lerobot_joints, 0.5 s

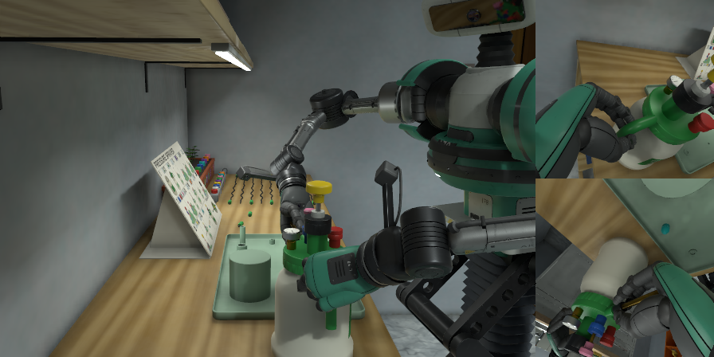R joints 88 56 -105 115 124 -32 119, 407 6 189, -1 100 1, 1 1 -100, 5, tips 15 37 124, 25 56 125, 6 57 125, -10 43 56, -22 41 51. L joints 10 82 -23 115 125 -38 10, 409 204 179, -26 -77 -58, -97 20 16, 12, tips 14 -33 124, 23 -60 126, 6 -60 125, -10 -43 56, -22 -42 51. Torso joints 285. Base. Camera 622 859 474, -17 -96 -20, -98 17 1
{"right_j1.pos": 87.7, "right_j2.pos": 56.5, "right_j3.pos": -105.1, "right_j4.pos": 115.2, "right_j5.pos": 123.9, "right_j6.pos": -32.0, "right_j7.pos": 119.2, "right_grip.pos": 5, "right_thumb_x.pos": 15.1, "right_thumb_y.pos": 36.8, "right_thumb_z.pos": 123.7, "right_index_x.pos": 24.6, "right_index_y.pos": 55.8, "right_index_z.pos": 125.4, "right_middle_x.pos": 5.7, "right_middle_y.pos": 57.3, "right_middle_z.pos": 124.7, "right_ring_x.pos": -10.0, "right_ring_y.pos": 43.1, "right_ring_z.pos": 55.6, "right_little_x.pos": -21.8, "right_little_y.pos": 41.4, "right_little_z.pos": 51.1, "left_j1.pos": 10.0, "left_j2.pos": 82.5, "left_j3.pos": -23.3, "left_j4.pos": 114.7, "left_j5.pos": 125.4, "left_j6.pos": -38.2, "left_j7.pos": 9.9, "left_grip.pos": 12, "left_thumb_x.pos": 14.3, "left_thumb_y.pos": -33.4, "left_thumb_z.pos": 123.8, "left_index_x.pos": 23.0, "left_index_y.pos": -59.9, "left_index_z.pos": 125.8, "left_middle_x.pos": 6.3, "left_middle_y.pos": -60.4, "left_middle_z.pos": 125.3, "left_ring_x.pos": -10.1, "left_ring_y.pos": -42.5, "left_ring_z.pos": 55.8, "left_little_x.pos": -21.8, "left_little_y.pos": -41.8, "left_little_z.pos": 50.6, "t1.pos": 285.4, "forward.pos": 0.0, "left.pos": 0.0, "turn_left.pos": 0.0}

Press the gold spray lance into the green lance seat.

{"right_j1.pos": 88.1, "right_j2.pos": 53.9, "right_j3.pos": -105.6, "right_j4.pos": 114.7, "right_j5.pos": 122.5, "right_j6.pos": -30.6, "right_j7.pos": 121.7, "right_grip.pos": 0, "right_thumb_x.pos": 19.5, "right_thumb_y.pos": 62.0, "right_thumb_z.pos": 112.3, "right_index_x.pos": 20.4, "right_index_y.pos": 39.8, "right_index_z.pos": 118.2, "right_middle_x.pos": 5.7, "right_middle_y.pos": 47.4, "right_middle_z.pos": 120.5, "right_ring_x.pos": -9.9, "right_ring_y.pos": 42.7, "right_ring_z.pos": 55.8, "right_little_x.pos": -21.3, "right_little_y.pos": 41.0, "right_little_z.pos": 51.0, "left_j1.pos": 11.0, "left_j2.pos": 81.4, "left_j3.pos": -23.9, "left_j4.pos": 115.0, "left_j5.pos": 123.3, "left_j6.pos": -38.4, "left_j7.pos": 11.7, "left_grip.pos": 0, "left_thumb_x.pos": 18.0, "left_thumb_y.pos": -62.7, "left_thumb_z.pos": 110.8, "left_index_x.pos": 20.7, "left_index_y.pos": -43.7, "left_index_z.pos": 119.6, "left_middle_x.pos": 5.5, "left_middle_y.pos": -47.3, "left_middle_z.pos": 119.5, "left_ring_x.pos": -10.3, "left_ring_y.pos": -42.8, "left_ring_z.pos": 55.5, "left_little_x.pos": -21.4, "left_little_y.pos": -41.8, "left_little_z.pos": 50.5, "t1.pos": 285.3, "forward.pos": 0.0, "left.pos": 0.1, "turn_left.pos": 0.0}
